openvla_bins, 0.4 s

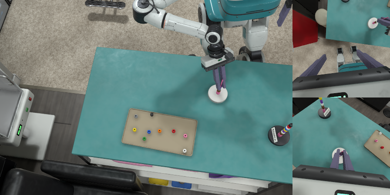R 328 -51 1403, 24 76 61, -92 37 -9, 13. L 597 -307 1264, 6 38 92, -99 15 1, 128. Base. Camera 2194, -6 -38 -92

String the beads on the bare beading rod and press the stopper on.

128 128 129 128 128 128 52 128 128 128 128 128 128 255 128 128 128
